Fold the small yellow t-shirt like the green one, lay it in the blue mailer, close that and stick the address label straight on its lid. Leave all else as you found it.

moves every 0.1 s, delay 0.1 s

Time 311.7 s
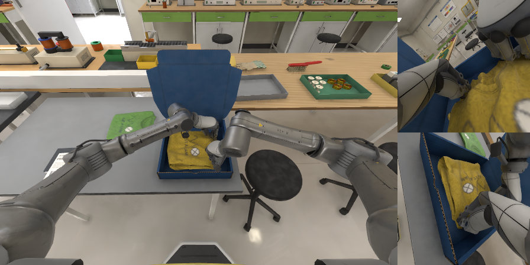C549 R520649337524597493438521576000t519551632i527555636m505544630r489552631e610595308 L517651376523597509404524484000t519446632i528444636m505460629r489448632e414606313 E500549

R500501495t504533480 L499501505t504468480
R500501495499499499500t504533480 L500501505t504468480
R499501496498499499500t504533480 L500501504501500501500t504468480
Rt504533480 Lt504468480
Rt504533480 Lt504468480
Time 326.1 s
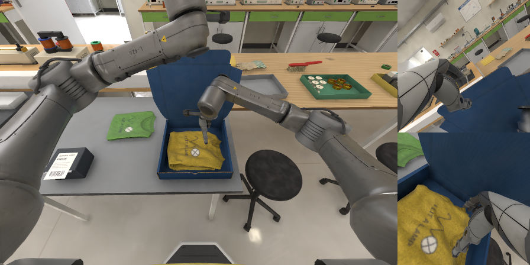C549 R506637370500597476499524597104t509491633i525610635m506612635r489612632e588584324 L496552391499594534500534406043t514479634i525419635m506420635r489419632e419554334 E500549

R507479499501499502500m500495500r500496500
R508481497502498503500t500501500i500499500m500495500r500496500
R511482496503498504500r500496500
R513482496503497504500t499496499m499500500
R515483496503497504500t499508501i499493500m500496500
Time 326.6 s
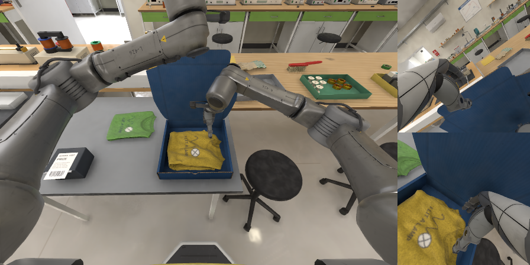C549 R510626370495598480496520598093t509495634i525604636m507604635r489605632e594579324 L496552391500594534500534406043t514479634i525419635m506420635r489419632e419554334 E500549

R516485495502498504500t500501500i500500499m500499500e521500490
R516486494502498504500t501503500i500501500
R516488494502498504500t500499499
R513491495502499503500t500504501i500497501m500499500
R509494496501499502500t500518502i499488501m500495500
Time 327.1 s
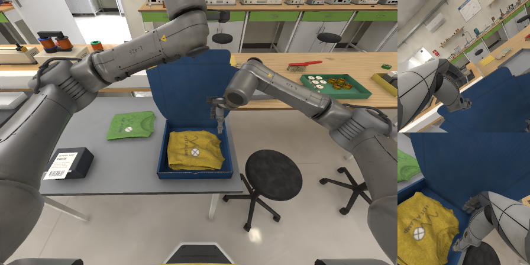C549 R519619367489598485490514598090t510497634i525604636m507603635r489605632e606577318 L496552391500594534500534406043t514479634i525419635m506420635r489419632e419554334 E500549

R504496498t500500499i500501499m500501500
Rt499504500i500499500m500499500
Rt499491498i500507499m500504500
Rm500502500
R501499499i500500499m500498500r500499500 Lt501496500i500502500m500502500r500502500
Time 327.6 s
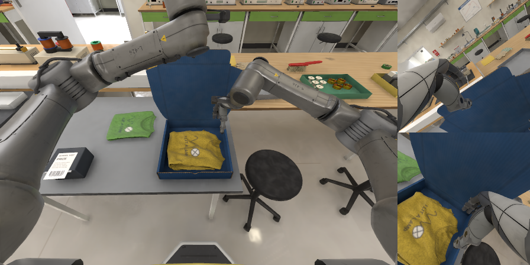C549 R520618367488598485489514598084t511502635i525601636m507603635r489605632e610577316 L496552391499594534500534406043t514479634i525419635m506420635r489419632e419554334 E500549

R504497499500500501500t500502499i500495500m500493500r500496500 Lt501495500i500505500m500505500r500505500
R509495499501501503500t501507500i500491500m500490500r500492500 L499500499t501495500i500505500r500505500
R514493499502501505500t502510500i500490500m500489500r500490500 L499501500t500499500i500501500m500501500
R518491499502501506500t502510500i500489500m500489500r500489500 L500501500t501493499i500503500m500501500
R521488501502501508500t502511500i500489500m500489500r500489500 L500501500t500499500i500502500m500501500
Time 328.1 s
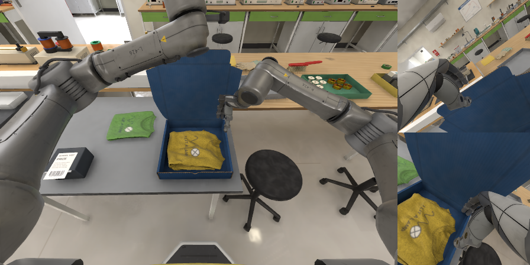C549 R525615367482598487490511599069t511507634i524592635m507592635r489595632e614576313 L496552392499594534500534406035t515474634i525423635m506424635r489424631e418554334 E500549

R523488502502501508500t502511500i500489500m500489500r500489500 L499502500t500495499i500503499
R523487503502501508500t502511500i500495500m500495500r500489500 L499503500t500503500i500501500m500501500
R522486504502501509500t501503500i500495500m500496500r500495500e518503480 L499503500
R521487505502502509500t500502500r500496500 L499503499
R520487505502502508500t500498500i501500500m500499500 L499503499t500500501i500501500m500502500r500502500
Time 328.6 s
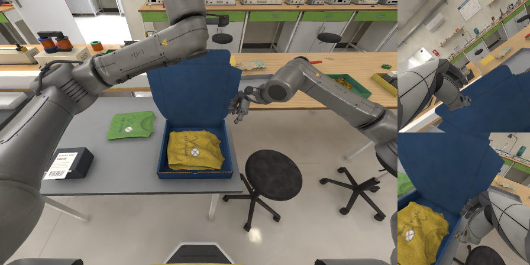C549 R537609370467594491490506599044t514520634i524580635m507580635r489581632e626576302 L496554392499594534500534406031t515473634i525426635m506425635r489424631e418555334 E500549

R519486505502501508500t500506500i500498500m500498500 L499504499501500499500t501497500i500504500m500505500r500505500
R519486506501501509500t500501500i500499500m500499500 L498505499t501496500i500505500r500505500
R519486509501502509500t500501500i500499500 L498506499t500499500i500501500m500501500r500504500
R519485511501502509500t500501500 L499506499t500494499i500503499m500501499
R518484512501502509500t500501500 L499506499t500500501i500502500m500501500
